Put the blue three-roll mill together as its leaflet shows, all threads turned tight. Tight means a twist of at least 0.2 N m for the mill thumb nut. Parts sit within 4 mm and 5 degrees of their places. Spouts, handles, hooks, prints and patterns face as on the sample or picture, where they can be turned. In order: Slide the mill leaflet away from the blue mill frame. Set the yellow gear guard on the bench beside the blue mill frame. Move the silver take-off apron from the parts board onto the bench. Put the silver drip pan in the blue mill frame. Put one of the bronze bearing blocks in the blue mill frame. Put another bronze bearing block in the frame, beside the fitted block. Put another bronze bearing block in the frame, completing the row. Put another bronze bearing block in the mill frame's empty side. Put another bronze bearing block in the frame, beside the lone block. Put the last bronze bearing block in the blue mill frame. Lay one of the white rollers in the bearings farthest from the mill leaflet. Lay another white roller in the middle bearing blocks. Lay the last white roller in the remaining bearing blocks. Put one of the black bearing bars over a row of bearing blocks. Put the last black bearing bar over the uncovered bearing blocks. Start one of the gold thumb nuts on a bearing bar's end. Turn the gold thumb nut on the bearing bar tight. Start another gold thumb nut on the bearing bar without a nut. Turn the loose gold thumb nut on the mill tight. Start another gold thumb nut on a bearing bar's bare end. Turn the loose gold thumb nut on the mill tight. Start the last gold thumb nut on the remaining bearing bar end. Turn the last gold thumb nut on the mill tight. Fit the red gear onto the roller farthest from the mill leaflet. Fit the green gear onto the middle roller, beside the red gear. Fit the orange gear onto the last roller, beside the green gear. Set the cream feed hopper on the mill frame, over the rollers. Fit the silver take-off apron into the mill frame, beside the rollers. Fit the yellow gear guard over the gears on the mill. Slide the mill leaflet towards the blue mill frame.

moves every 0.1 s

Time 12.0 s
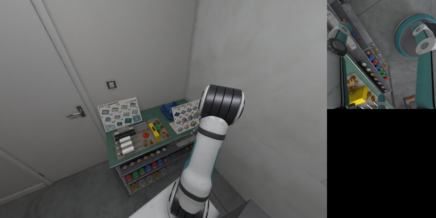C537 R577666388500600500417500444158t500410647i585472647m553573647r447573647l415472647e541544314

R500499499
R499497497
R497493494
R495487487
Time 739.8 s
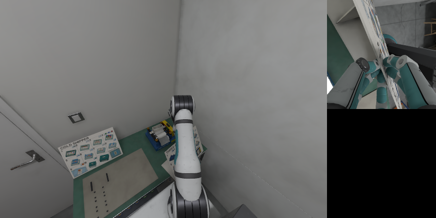C537 R542696404534587465450485415011t500489648i516495647m510514647r493510647l489497648e523572351

R497499504500502500500t500506499r504495499l508502501
R496499506500503500500t500507499r505493501
R495499507500503500500t500504498i498500499m499499499r505492501l508502499
R495499508500503500500t500509494i490502495m494492495r506490492l514504490
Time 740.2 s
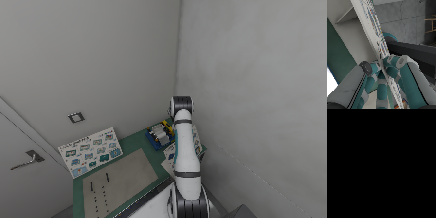C537 R540696407532587463446485417009t500490649i516495647m511514647r495509651l490498652e522574352

R494499508500503500500t500514491i484504491m490487491r509485485l520506485
R494498509500503500500r509485485l520506485
R495498508500503500500i486504492
R495498508500503500500
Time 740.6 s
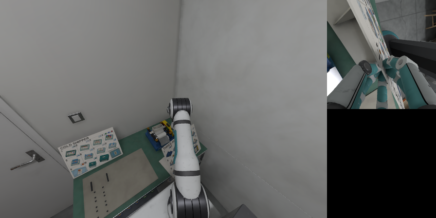C537 R537696411530587462442485420005t500493647i514497646m510511645r496509647l492499649e522578354

R494499508500503500500t500512493i486503492
R494499508500503500500i485503491m490489492l520505486
R495498509500503500500t500513492l521505486
R495498508500503500500i485504491r510484487
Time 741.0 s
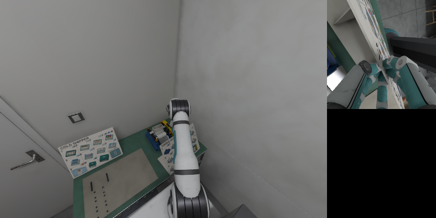C537 R535696415529587460438485423005t500493647i513497645m510511645r496509647l492499649e521582357

R495498507500503500500i484504491m490488491r510483487
R495498506500503500500i484504490l522505485
R496499504t500513492
R498499502r510483487
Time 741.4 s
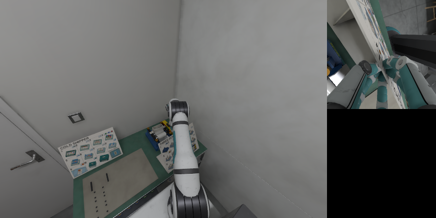C537 R533696418527587459436485425005t500493647i513497645m510511645r496509647l492499649e520585358

Rt500505495i491501494m494494494r505490491l512502490
R500498499t500487501i505497499m502505499r495504497l494496496
Rt500480500i514494501m507512501r487515500l482492498
Ri515494502m508514502l481493499
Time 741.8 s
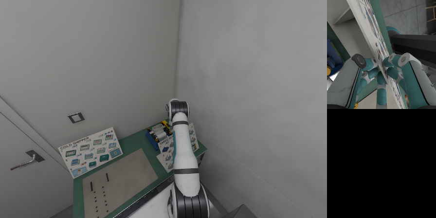C537 R533696418527587459436485425025t500479647i520494645m513517645r489515645l483494645e520585358

R500499499t500483500i513495502r490513502
Rt500491500i506498501
Rt500496500m501501501r498502500
Rt500501500
hold
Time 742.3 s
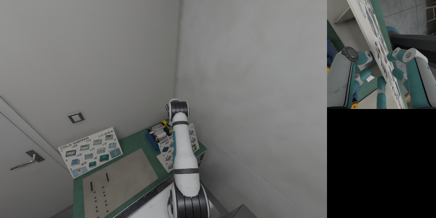C537 R533696418527587459436485425045t500469646i529491647m518524647r482524647l471491646e520586358

hold
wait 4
R499497500
R499494501501500500500
R498490502502500501500
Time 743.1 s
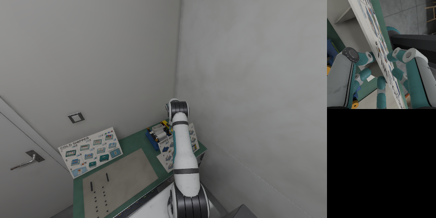C537 R532695419527587459436485425044t500470646i529491647m518524647r482524647l471491646e520585358

R496487504502500501500
R496485505502500500500
R496485505502499500500
R497489503
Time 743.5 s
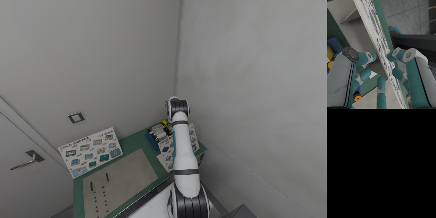C537 R531689422527589462437487424044t500470646i529491647m518524647r482524647l471491646e520582357

R498493501501500501500
R499496500
R500498499500500500500
hold
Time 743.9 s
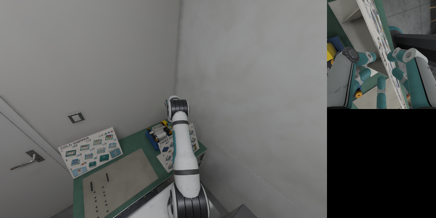C537 R530687422526589463437487424044t500470646i529491647m518524647r482524647l471491646e519582356

hold
R501499499
R501498499
R501495497
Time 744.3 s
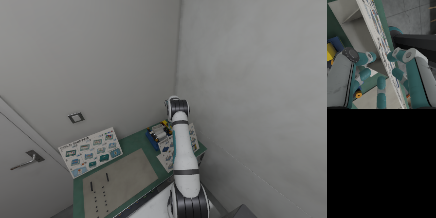C537 R530687422527589463437487424044t500470646i529491647m518524647r482524647l471491646e520582356

R502490495
R505481492501500500500
R506473489
R507469488501500500500
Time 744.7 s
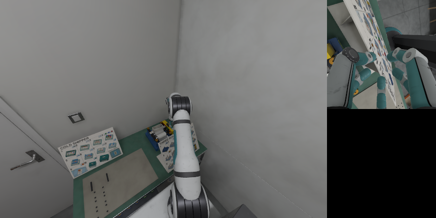C537 R532678419526589464437488423044t500470646i529491647m518524647r482524647l471491646e520575352

R506471488501500500500
R505478491501500501500
R503486495
R502494497500500500500
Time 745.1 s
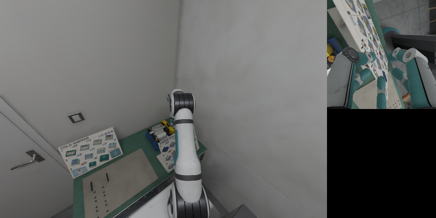C537 R534670416526590465437488423044t500470646i529491647m518524647r482524647l471491646e522567347

hold
R500499499
hold
hold
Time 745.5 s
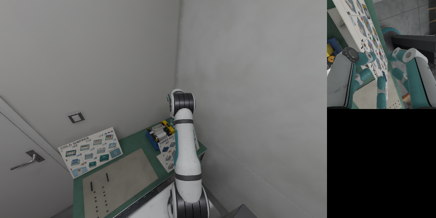C537 R534670416526590465437488423044t500470646i529491647m518524647r482524647l471491646e522567347

hold
hold
hold
hold
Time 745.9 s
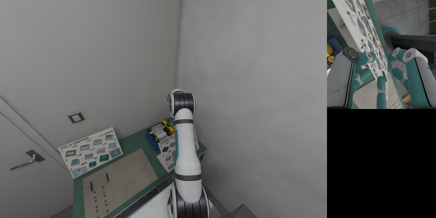C537 R534670416526590465437488423044t500470646i529491647m518524647r482524647l471491646e522567347

hold
hold
hold
hold
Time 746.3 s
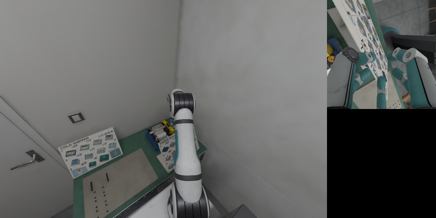C537 R534670416526590465437488423044t500470646i529491647m518524647r482524647l471491646e522567347

done
